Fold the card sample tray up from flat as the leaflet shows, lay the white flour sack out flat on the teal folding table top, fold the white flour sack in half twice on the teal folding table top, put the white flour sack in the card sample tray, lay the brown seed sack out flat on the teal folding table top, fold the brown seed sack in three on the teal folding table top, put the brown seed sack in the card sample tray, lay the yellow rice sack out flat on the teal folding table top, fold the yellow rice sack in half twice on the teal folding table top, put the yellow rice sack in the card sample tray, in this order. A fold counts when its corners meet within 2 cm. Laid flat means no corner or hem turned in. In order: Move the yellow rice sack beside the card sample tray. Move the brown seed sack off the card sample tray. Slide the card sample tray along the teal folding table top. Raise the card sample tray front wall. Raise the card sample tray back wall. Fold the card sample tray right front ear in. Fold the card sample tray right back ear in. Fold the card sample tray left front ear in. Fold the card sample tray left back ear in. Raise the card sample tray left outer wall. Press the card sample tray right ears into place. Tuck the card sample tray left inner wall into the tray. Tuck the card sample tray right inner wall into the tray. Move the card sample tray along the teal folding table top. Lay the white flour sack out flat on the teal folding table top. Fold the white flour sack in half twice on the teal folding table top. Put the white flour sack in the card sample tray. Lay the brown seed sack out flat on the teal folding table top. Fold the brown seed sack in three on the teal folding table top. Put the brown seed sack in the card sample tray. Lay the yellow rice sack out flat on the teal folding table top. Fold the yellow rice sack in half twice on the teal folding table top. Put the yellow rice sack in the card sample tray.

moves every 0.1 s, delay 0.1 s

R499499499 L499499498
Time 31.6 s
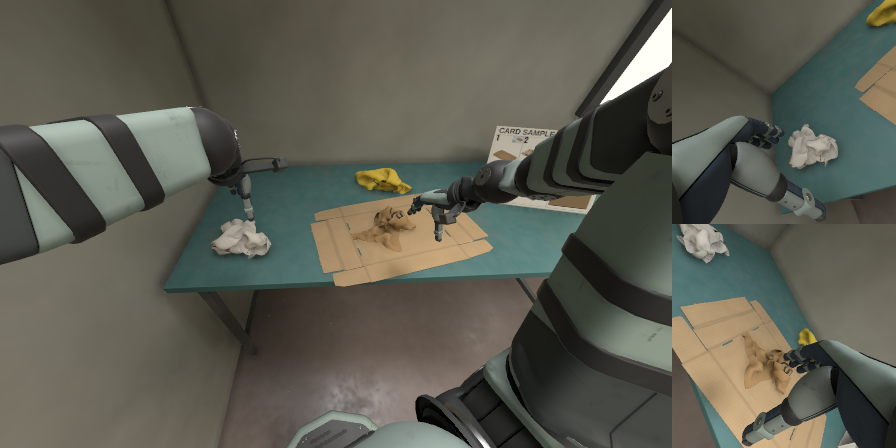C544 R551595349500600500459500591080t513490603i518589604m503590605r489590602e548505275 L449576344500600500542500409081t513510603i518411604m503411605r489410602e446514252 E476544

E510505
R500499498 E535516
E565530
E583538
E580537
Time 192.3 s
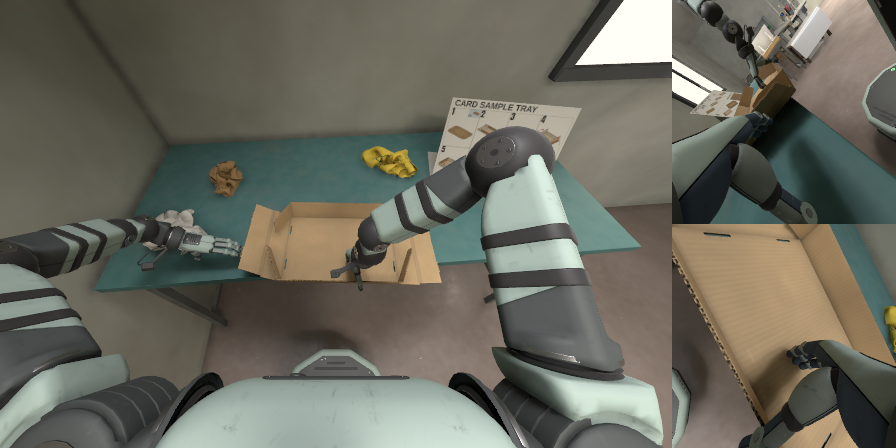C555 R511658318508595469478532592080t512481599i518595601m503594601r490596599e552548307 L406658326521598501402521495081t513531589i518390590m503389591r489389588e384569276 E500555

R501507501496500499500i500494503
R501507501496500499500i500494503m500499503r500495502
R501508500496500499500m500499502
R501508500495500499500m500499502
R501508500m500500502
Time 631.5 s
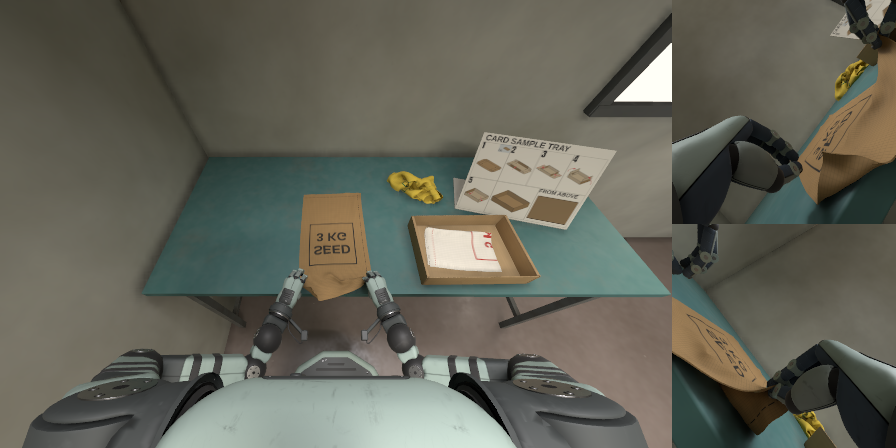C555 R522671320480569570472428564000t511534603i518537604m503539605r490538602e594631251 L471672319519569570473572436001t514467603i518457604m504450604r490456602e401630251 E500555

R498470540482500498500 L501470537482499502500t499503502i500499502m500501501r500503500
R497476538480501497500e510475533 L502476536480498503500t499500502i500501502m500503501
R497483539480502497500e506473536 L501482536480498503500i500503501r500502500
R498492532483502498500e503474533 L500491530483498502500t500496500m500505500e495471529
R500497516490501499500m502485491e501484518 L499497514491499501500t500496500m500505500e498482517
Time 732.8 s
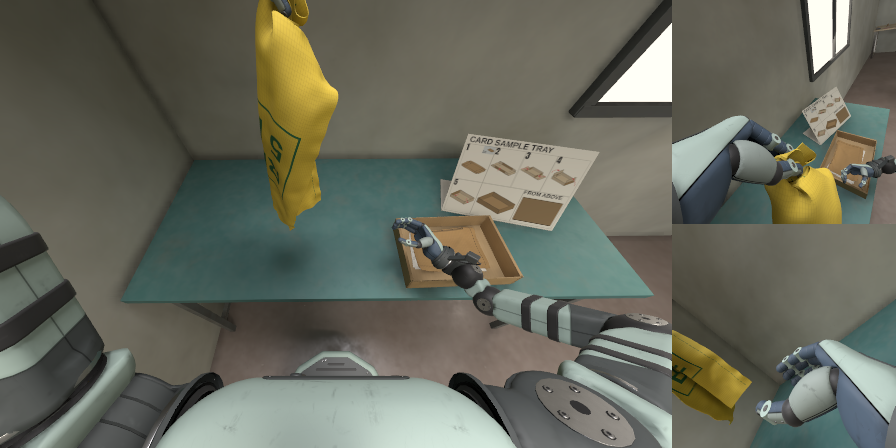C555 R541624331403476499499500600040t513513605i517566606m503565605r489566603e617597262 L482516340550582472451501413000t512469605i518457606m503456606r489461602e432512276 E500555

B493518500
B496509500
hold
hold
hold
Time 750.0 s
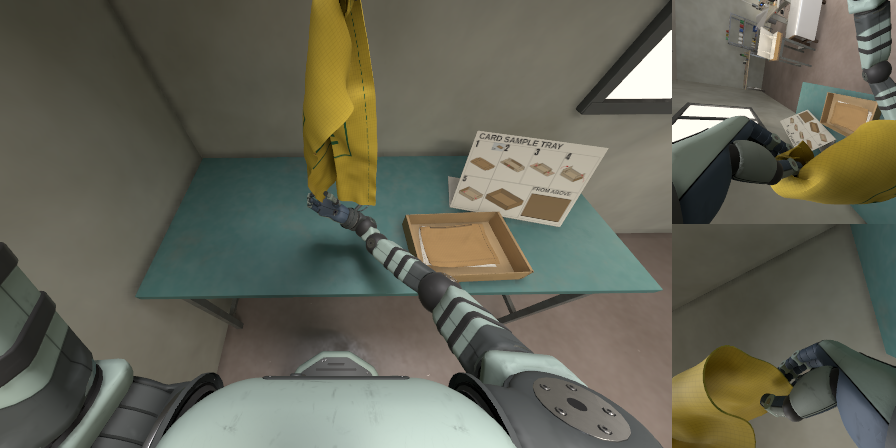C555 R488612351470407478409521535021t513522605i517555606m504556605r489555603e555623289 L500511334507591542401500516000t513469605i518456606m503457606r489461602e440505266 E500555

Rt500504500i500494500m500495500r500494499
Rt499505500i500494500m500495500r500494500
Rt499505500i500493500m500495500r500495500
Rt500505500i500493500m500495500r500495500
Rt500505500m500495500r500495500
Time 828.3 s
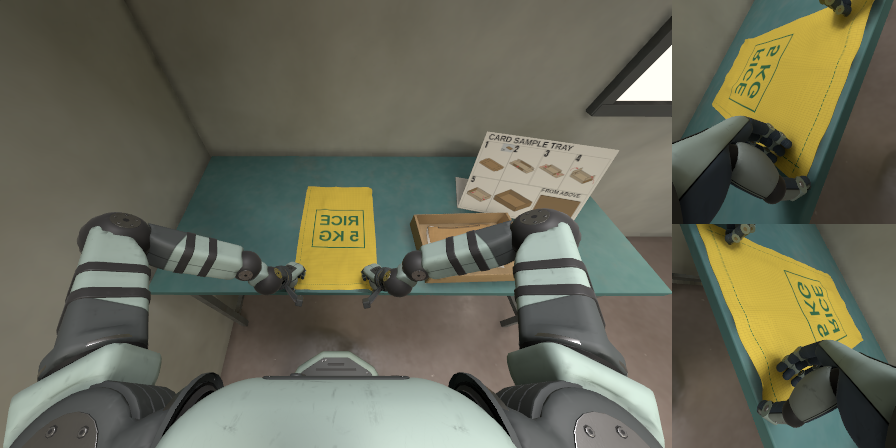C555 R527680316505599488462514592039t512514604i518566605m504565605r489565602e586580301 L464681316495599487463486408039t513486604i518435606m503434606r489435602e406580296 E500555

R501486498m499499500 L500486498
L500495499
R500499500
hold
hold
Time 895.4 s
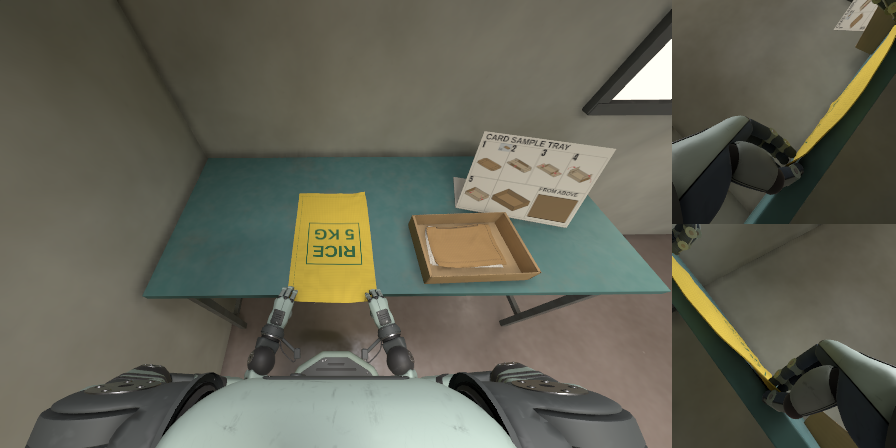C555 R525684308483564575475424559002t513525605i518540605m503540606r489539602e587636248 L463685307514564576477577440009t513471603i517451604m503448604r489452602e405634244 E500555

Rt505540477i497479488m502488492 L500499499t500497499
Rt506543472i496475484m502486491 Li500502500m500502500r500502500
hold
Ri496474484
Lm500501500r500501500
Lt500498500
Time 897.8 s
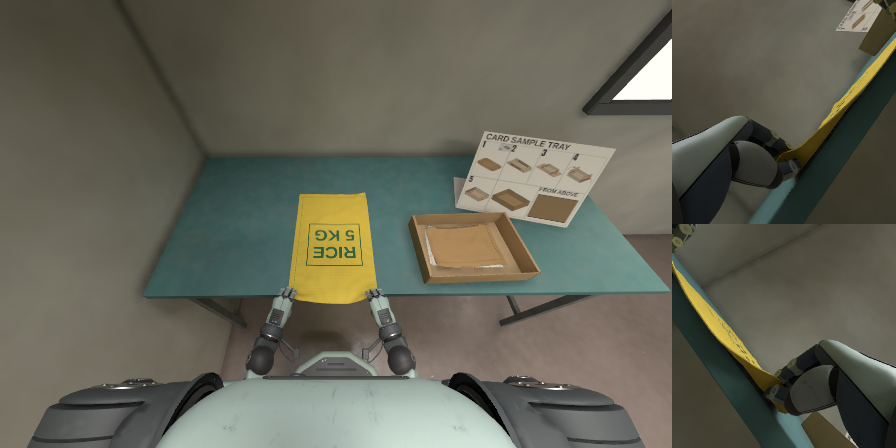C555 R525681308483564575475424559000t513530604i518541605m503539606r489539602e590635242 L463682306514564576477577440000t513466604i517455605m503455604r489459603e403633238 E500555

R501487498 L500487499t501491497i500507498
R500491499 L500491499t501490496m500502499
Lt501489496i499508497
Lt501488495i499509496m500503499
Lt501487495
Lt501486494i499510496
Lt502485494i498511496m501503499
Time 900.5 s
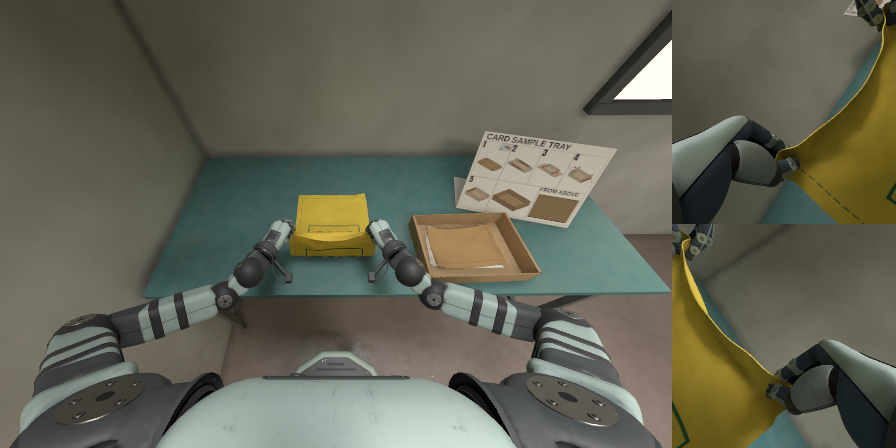C555 R524649347482579559467439572000t513532604i518541605m503540606r489539602e603614267 L462649345516579560469561427000t513463603i517455606m504458604r489462603e388611261 E500555

hold
hold
hold
R500500501 L501500500
hold
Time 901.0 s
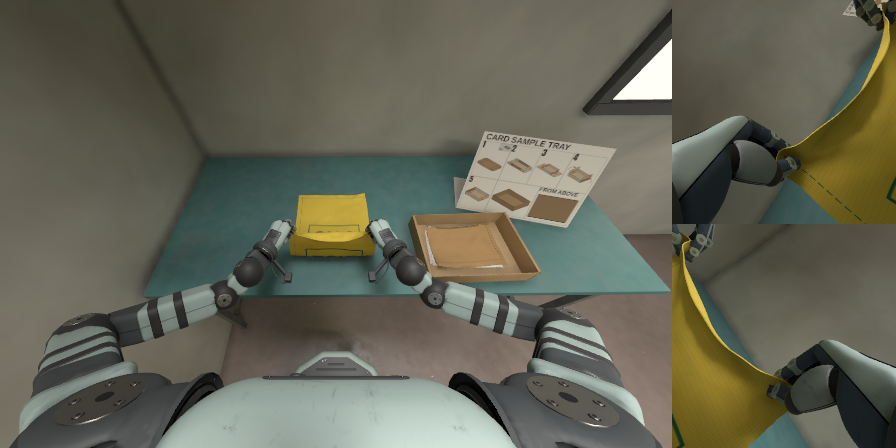C555 R524648347482579559467439572000t512533603i518541605m503540606r489539602e603614268 L462649345516579560469561427000t514464603i518455606m503458604r489462603e388611262 E500555

hold
L500499499
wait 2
B502500500
B509500500
B521500501
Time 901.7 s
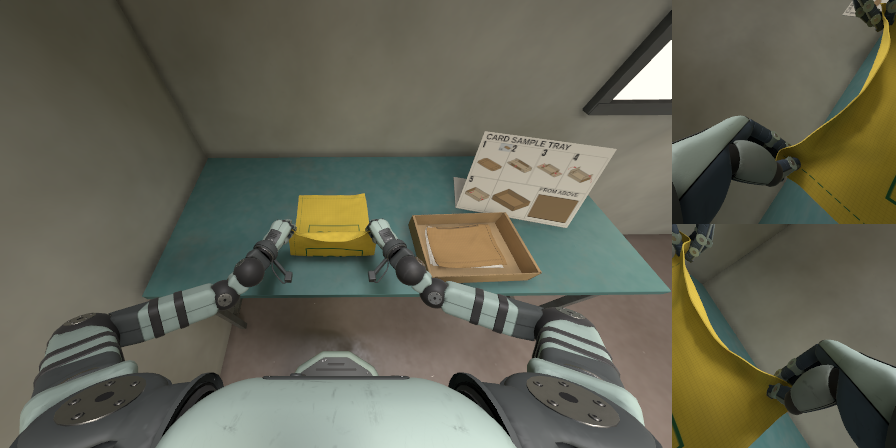C555 R524648348482579559467439572000t512533603i518541605m503540606r489539602e603614269 L462649346516579560469561427000t514464603i518455606m503458604r489462603e388611262 E500555

B532499501
B541499501
B546499501
B549499502
B546499502
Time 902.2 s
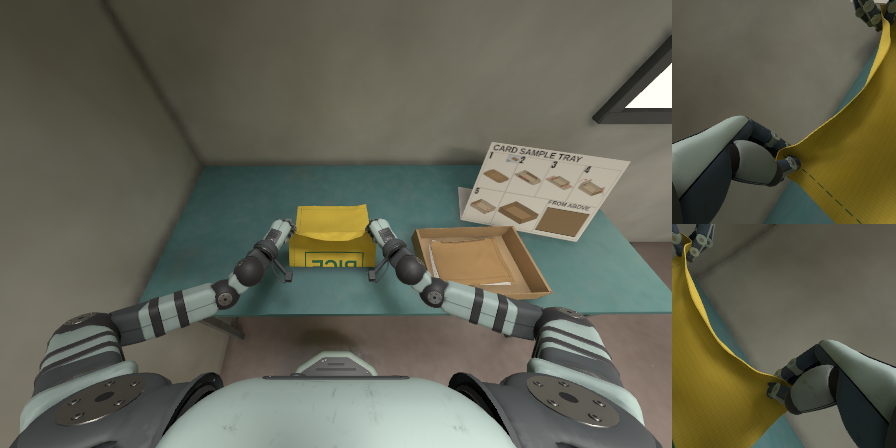C555 R524648348482579559467439572000t512532603i518541605m503540606r489539602e603614269 L462649346516579560469561427000t514464603i518455606m503458604r489462603e388611262 E500555

B540500501
B530500501
B520500501
B509500500
hold
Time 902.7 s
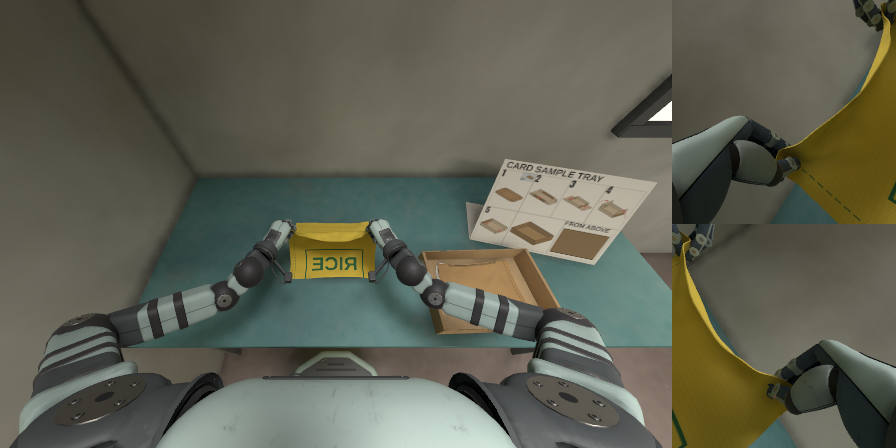C555 R525648346482579559467439572000t512532603i518541605m503540606r489539602e603614266 L462649345516579560469561427000t514464603i518455606m503458604r489462603e388610260 E500555

hold
hold
hold
hold
hold
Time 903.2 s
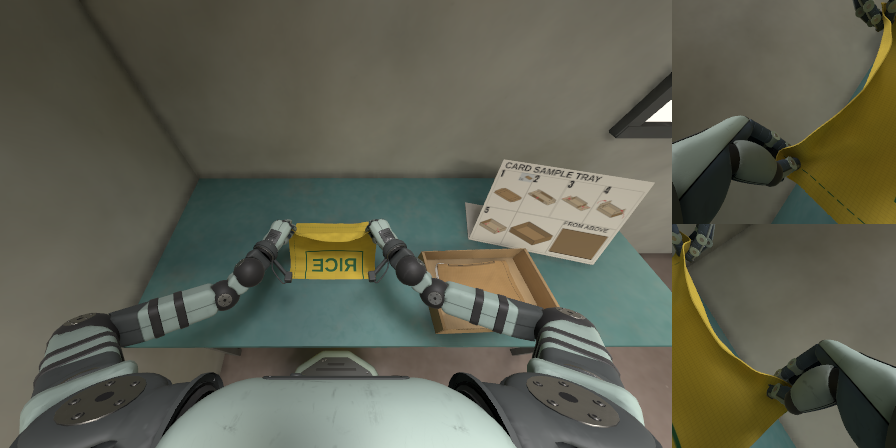C555 R524648348482579559467439572000t512532603i518541605m503540606r489539602e603614269 L462649346516579560469561427000t514464603i518455606m503458604r489462603e388611262 E500555

hold
hold
hold
hold
R499509509488503500500 L502509509488497499500
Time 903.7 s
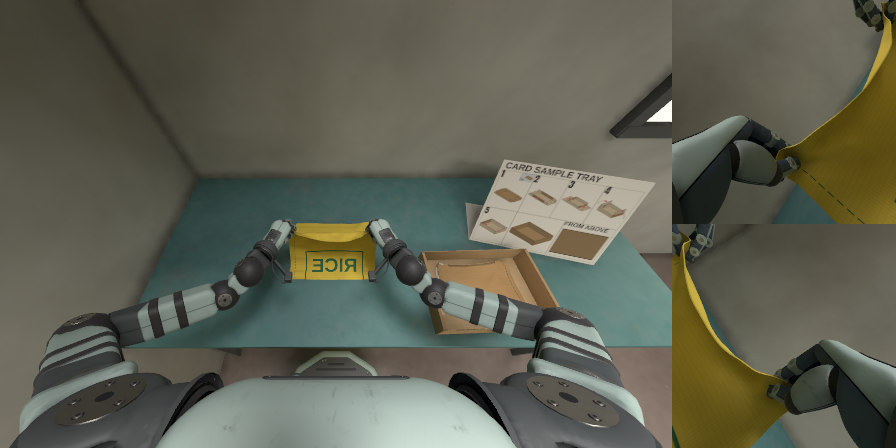C555 R524648348482579559467439572000t512532603i518541605m503540606r489539602e603614268 L462649346516579560469561427000t514464603i518455606m503458604r489462603e388611262 E500555

R498519518476507501500 L503519519476493499500
R499522522472509500500m502484490e488482534 L502521523472492499500t502479489i498517492m500505497e511483536
R500522522472509500500e482480539 L501521522472492499500t502475486i498519491m501507496e516479541
R502522522472509500500e473481541 L499521522472491500500t503472483i498522489m501508496e525480544
R502523522471509500500t508538474 L499523521471491500500t504469479i497524487m501509495
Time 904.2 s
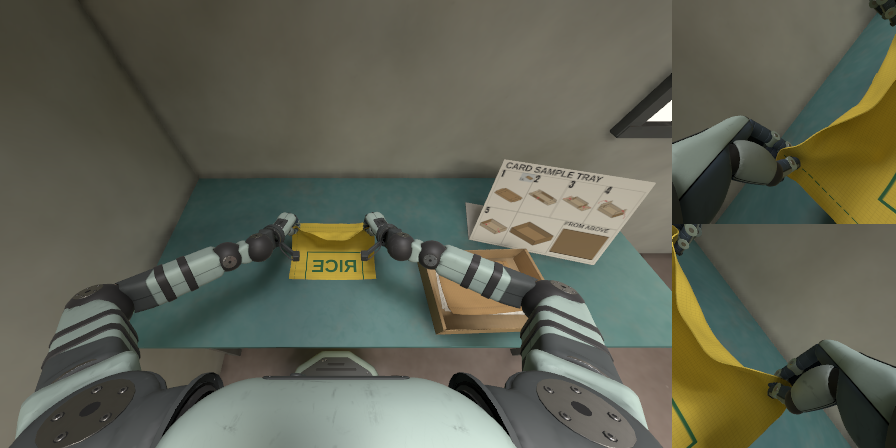C555 R524658356487595527478470593000t511533603i518541605m503541607r489539602e598607281 L462659354513595528480530407000t514463603i518455606m503459604r489462603e393604276 E500555

R502522521473509500500 L499523520473492499500t505466476i498526485m500510494
R501523518478508501500 L500523519478493499500t505465475i498528484
R500523518483506501500 L500522518484494499500i497528484
R500522517488505501500 L500521516488495499500
R501520516491504500500 L499520516491495499500t504469479i497527486m501507496
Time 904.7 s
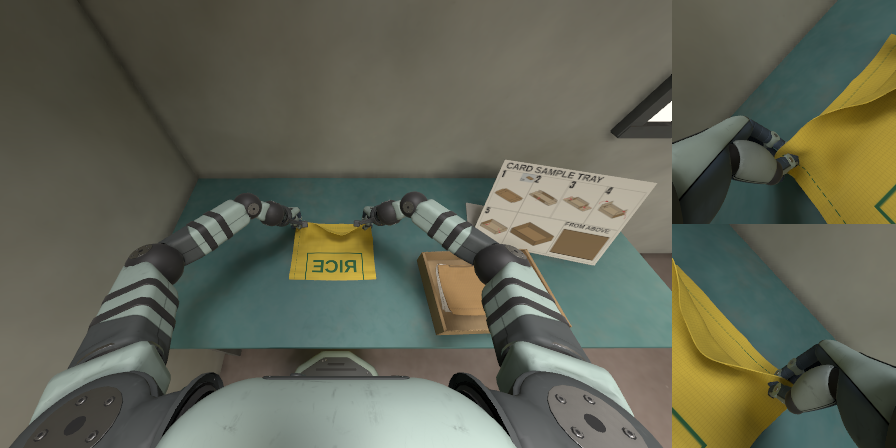C555 R524671365485598486493513599000t511534603i518541605m503541607r489539602e577604297 L462671364515598486495487401000t515460602i518454606m503461603r489462603e412601293 E500555

R501520516492504500500 L499519516492496500500t502475484i497524488m501505497
R501515513495504501500 L499515512494497500500t503470479i497528486m501507496
R501507505498502500500 L500507505t504467475i496530483m500509495
Lt503468477i496529484m501508495
R501498497 Lt502474484i497525488m501506497
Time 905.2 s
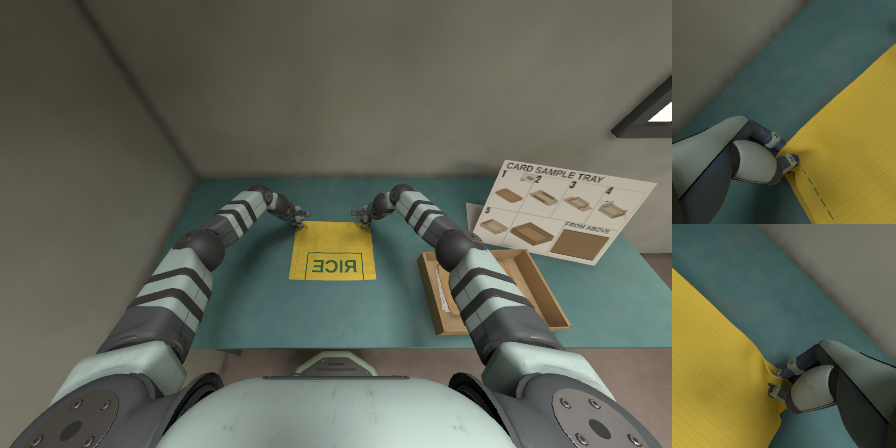C555 R524680372483595474499526597000t511534603i518541605m503541607r489539602e560601302 L462680370518595474500474404000t515460602i518453607m504462603r489462603e430600300 E500555

Lt501480489i497521491m500503498
Lt500485493i498518493m501501499
hold
R501499497 L500498497m501502499
R501498496
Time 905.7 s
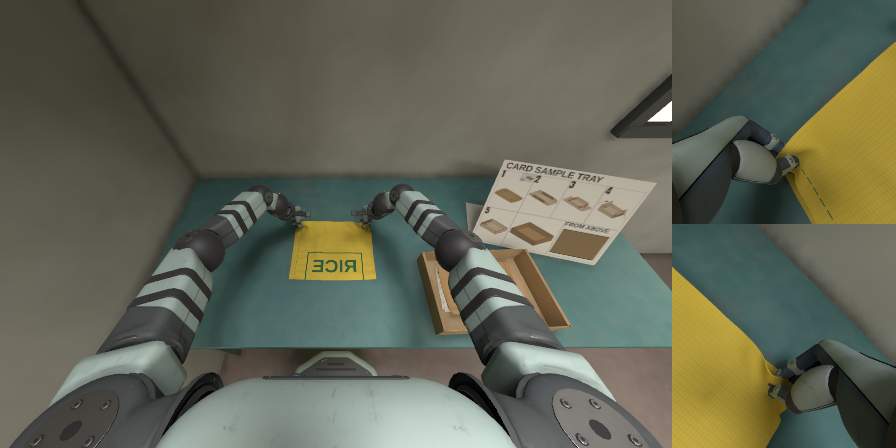C555 R525680373483595475499526597000t511534603i518541605m503541607r489539602e560601303 L462680371517595475501474403000t514461603i514452607m504462603r489462603e429600300 E500555

L499498497
hold
hold
hold
hold
hold
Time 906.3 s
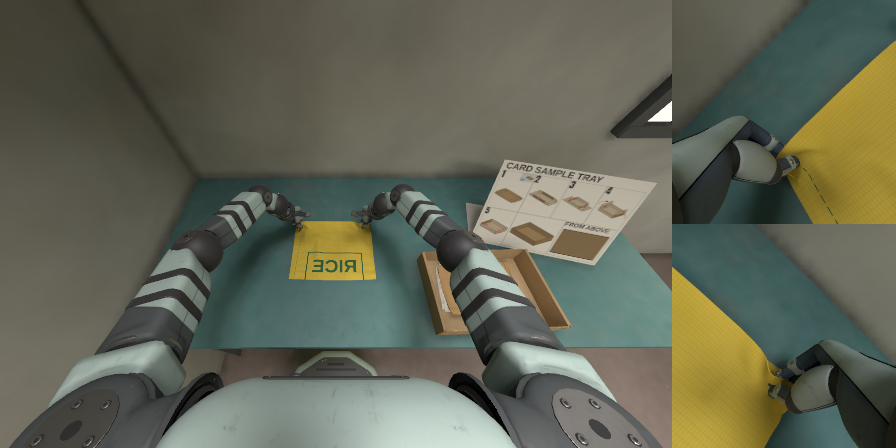C555 R525679372483595475499526597000t511534603i518541605m503541607r489539602e561602302 L462680370517595475501474403000t514461603i514452607m504462603r489462603e428600300 E500555

hold
L500499498
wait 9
Rt507534479i497477487m502487491r500502500 Lt500487494i502517494m500499500r500497500
Rt504514493i499495497m500504498r499513502 L500498498t499503500i503504498m499489502r499489501
Rt502487501i500518501m500517499r498525501 Lt498521502i503488500m499474504r500475501
Rt502476502i500526501m501521499r499525500 Lt498527501i504480499m500473502r500477500
Rt501472502i499522499m501517498r501517499 Lt498525501i502479499r501485499
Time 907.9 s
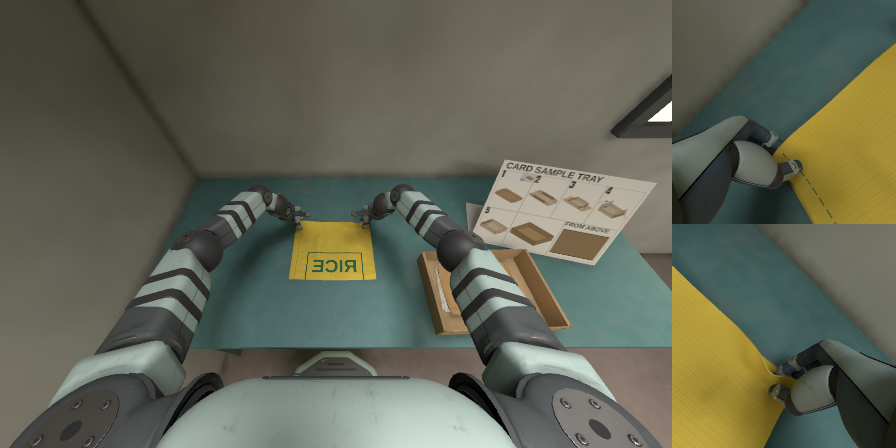C555 R525679372483595475499526597007t512531603i518550606m503552606r488556604e561601302 L462680370517595475501474403013t514472604i516448606m503445607r488445604e428600300 E500555

R500498498t500484501i500513499m501513499r502508499 Lt499513500i501488499m500491499r501490499
Rt500495500 Lt500504499
Ri500501500m500503500
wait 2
Lt500500501
L500498498
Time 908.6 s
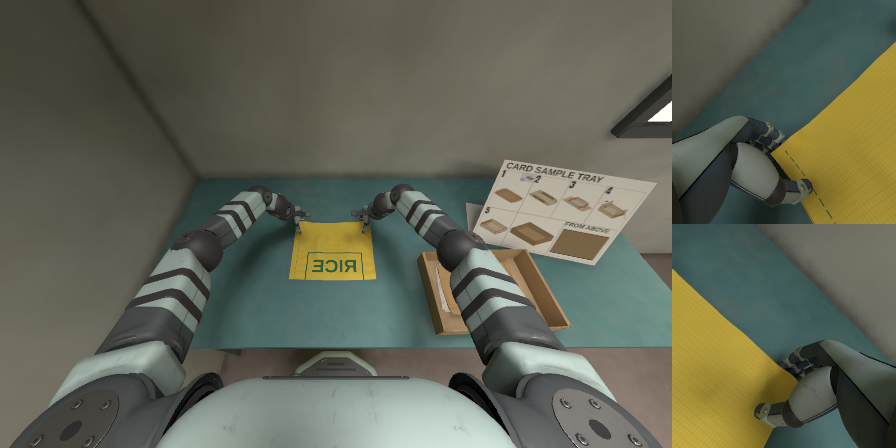C555 R525679372483595475499526597045t513510605i517568605m504568605r490568603e561601302 L462680370517595475501474403046t513489604i517431605m503431606r490431602e428600300 E500555

R500498497
L500498498
R501498498 L500498498
L500498498
R505494498 L496495498
R512489498 L488489498
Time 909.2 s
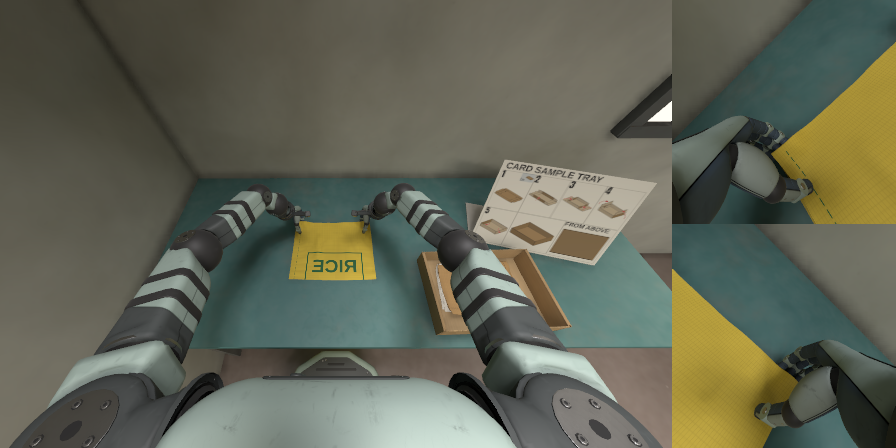C555 R525679372483595475499526597045t513510605i517568605m504568605r490568603e561601302 L462679370517595475501474403046t513489605i517431605m503431606r490431602e428600300 E500555

R517485498 L482485498
R519484497 L481483498
R519480498e514495499 L482480498
R518474499 L482474498
R518470495500499500500 L483469496501501500500e482490496
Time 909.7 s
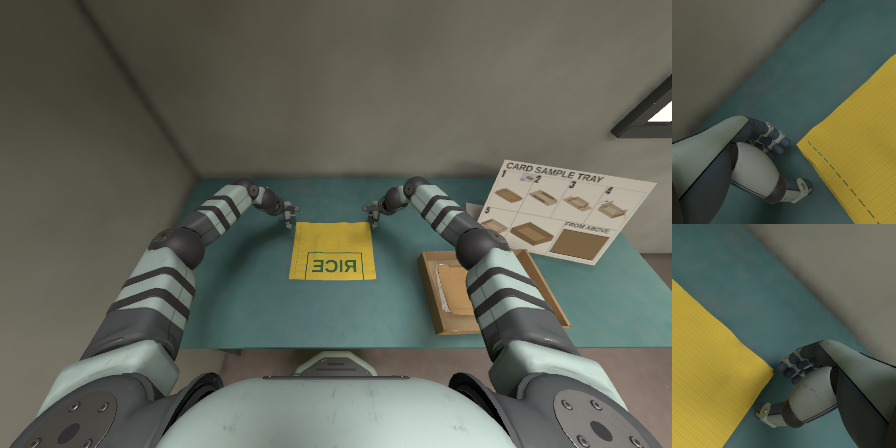C555 R533671372483595475499525597045t513510605i517568605m504568605r490568603e570599302 L453672370517595475501474403046t513489605i517431605m503431606r490431602e420596299 E500555

R517468490502497501500 L484469491502502500500e477493491
R515472482506493502500 L484472482506506499500
R513477473511488503500 L486477473511512497500
R513481466514485503500 L487480466514516496500
R512481462515483504500e547505458 L488481463515517496500
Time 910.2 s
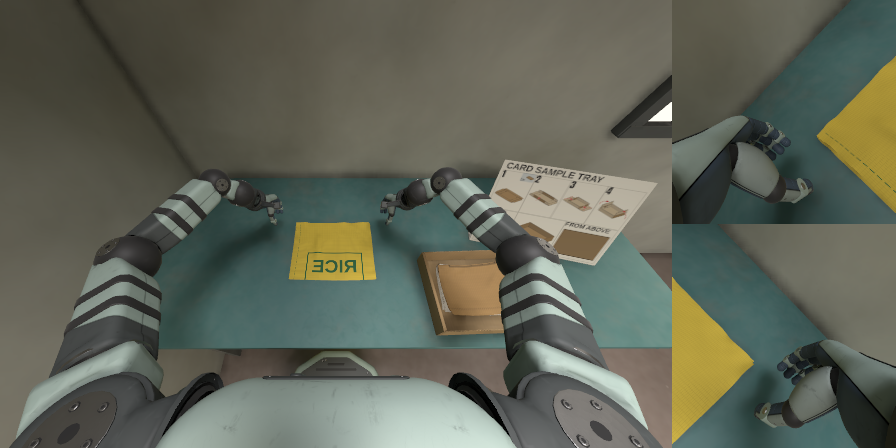C555 R542656365483597482488516598045t513510605i517568605m504568605r490568603e589596294 L444657363517597483491484402046t513489605i517431605m503431606r490431602e401593289 E500555

R511482461516482504500 L489482462516518496500
R512483462516483504500 L489483462516518496500
R510486470512486504500 L491485469512514497500
R505493484506492502500 L495492484506507498500
hold
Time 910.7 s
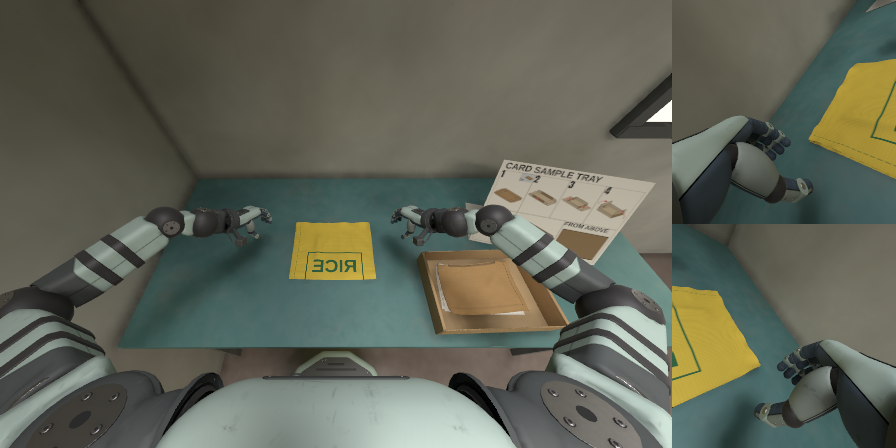C555 R549647349479598504459487590045t513510605i517568605m504568605r490568603e612595272 L438648346520598505460513409046t513489605i517431605m503431606r490431602e380590266 E500555

hold
hold
R500498498
hold
L500498497
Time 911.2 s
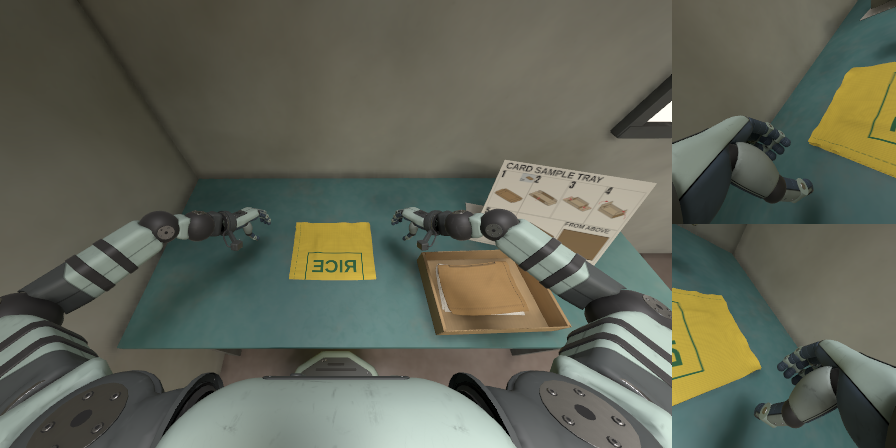C555 R549647347479598505457486589045t513510605i517568605m504568605r490568603e613594270 L438648345521598505459514410046t513489605i517431605m503431606r490431602e380589264 E500555

R500500499
L500499499
hold
hold
hold
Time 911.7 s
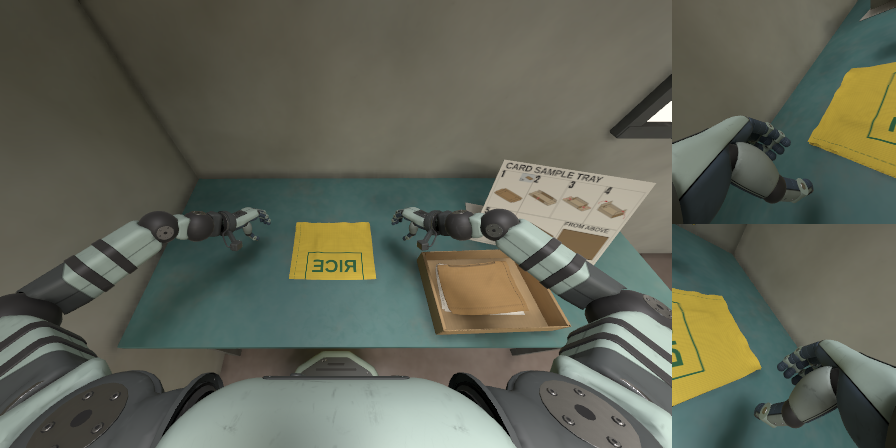C555 R549647347479598505457486589045t513510605i517568605m504568605r490568603e613594270 L438647345521598505459514410046t513489605i517431605m503431606r490431602e379589264 E500555

hold
L501499499e500493504
Le499486505
Le500486506
Le500484506
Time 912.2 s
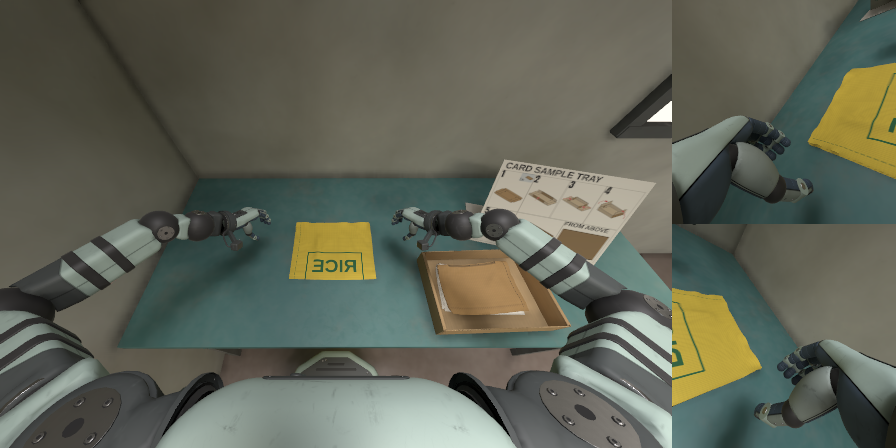C555 R549647347479598505457486589045t513510605i517568605m504568605r490568603e613594270 L438647345521598505459514410046t513489605i517431605m503431606r490431602e379586265 E500555

L500500498e501484507
Le502487507
Le502489506
Le503486508
Le503485508
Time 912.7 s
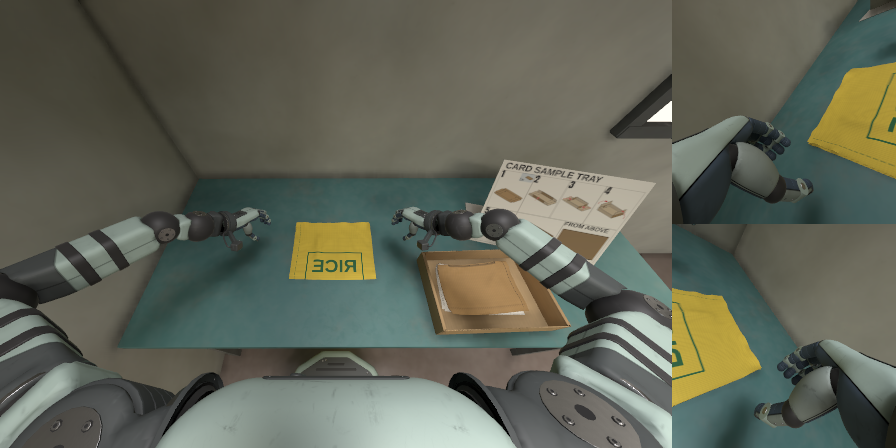C555 R549647347479598505457486589045t513510605i517568605m504568605r490568603e613594270 L438647345522598505459514410046t513489605i517431605m503431606r490431602e379578267 E500555

Le503486508
Re499501501 Le504485508
Le506484509
Le507483510
Le508482511
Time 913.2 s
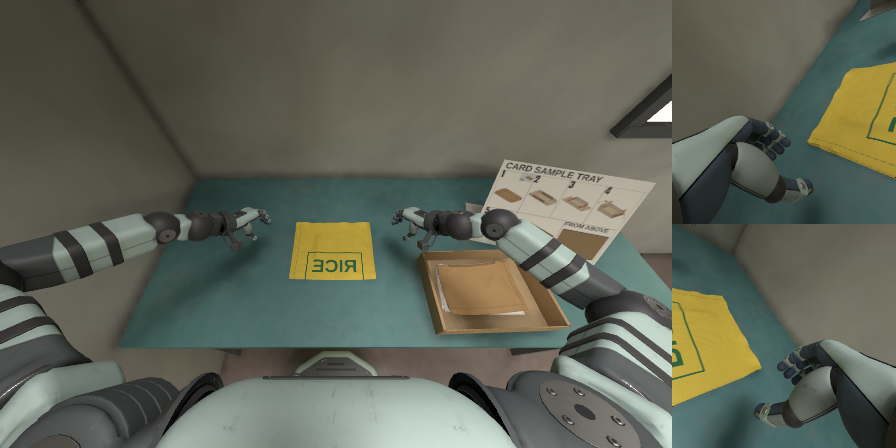C555 R549647347479598505457486589045t513510605i517568605m504568605r490568603e613594270 L438647345521598506459514410046t513489605i517431605m503431606r490431602e380569270 E500555

Le509482511
Le510482511
L500500498e512481512
Le514479513
Le517480515
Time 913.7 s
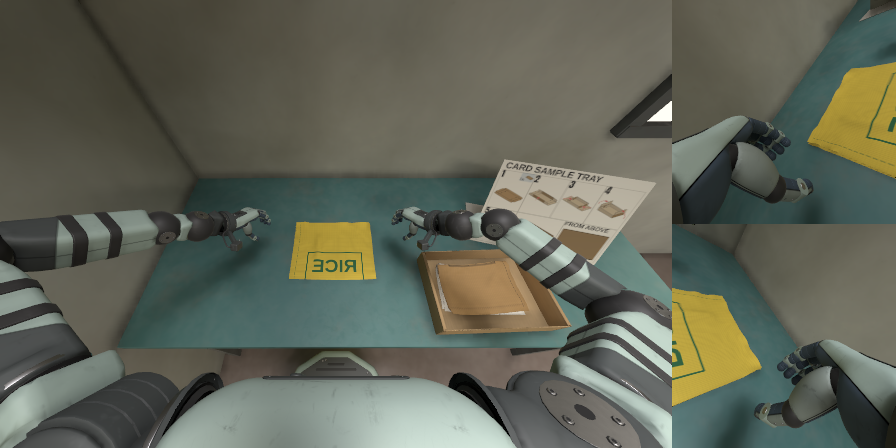C555 R549647347479598505457486589045t513510605i517568605m504568605r490568603e613594270 L438647345521598506459514410046t513489605i517431605m503431606r490431602e385559276 E500555

Le519481516
L500500499e521483517
Le523484517
R498501498500502500500t500502500i500498500m500498500r500498500 L501501500499501500500t500499500i500502500m500502500r500502500e526487519
R487510491497508498500t500505500i500495500m500495500r500495500 L511510508499507503500t500496500i500505500m500506500r500505500e529500525
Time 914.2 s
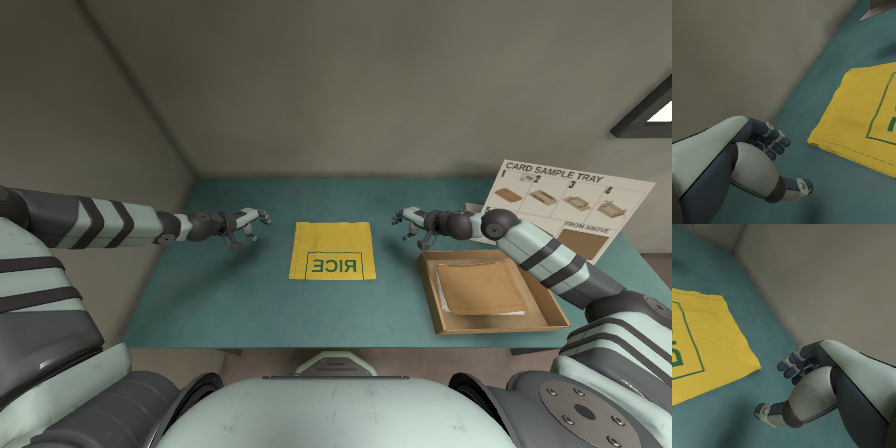C555 R549647347479598505457486589045t513510605i517568605m504568605r490568603e613594270 L438647345521598506459514410045t513489605i517431605m503431606r490431602e395548284 E500555

R474519484494515496500t500505500i500495500m500495500r500495500 L521520516499514507500
R468524481493519496500t500505500i500495500m500495500r500495499 L526525520498517508500t500495500i500505500m500506500r500505500
R468524482493520496500t500501500i500499500m500499500e473523522 L527525520498517508500t500495500i500504500r500504500
R469524480493519495500t500510498i500494499m500497499r500498500e466526525 L527524519498517508500t500491498i500505499m500503499
R469523480493519495500t500501500i500499500m500499500e458525528 L527523519499517508500t500499500i500501500m500500499
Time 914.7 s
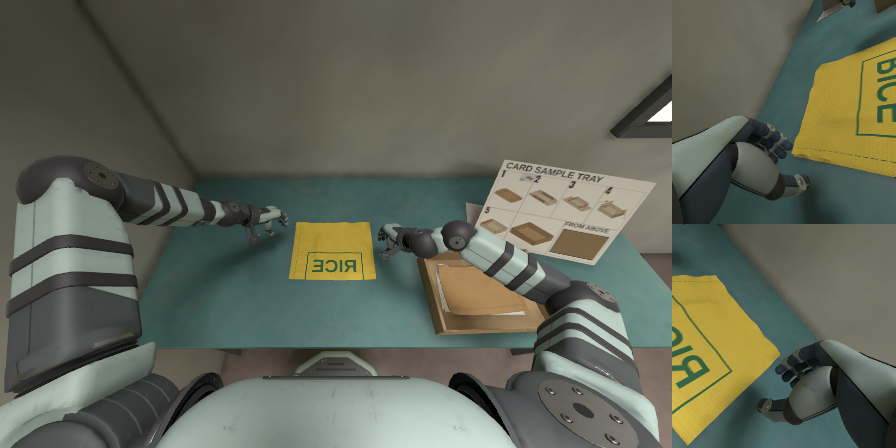C555 R535659338486599499486499599034t513516605i517562605m504562605r490561602e605602277 L450659354509600498435504424032t513483605i517439605m503439606r490438603e412554298 E500555

R469523481493519495500t500505499i500496499m500498500e450519532 L527523519499517508500t500501500
R468523482494519495500t500498500i500501500m500500501e444507537 L526524518499517508500
R471520483494516496500e446483543 L523521516499515507500t500501500
R478516486495513496500e452464543 L518516513499512506500
R484515488495513496500e452462535 L516514511500510505500
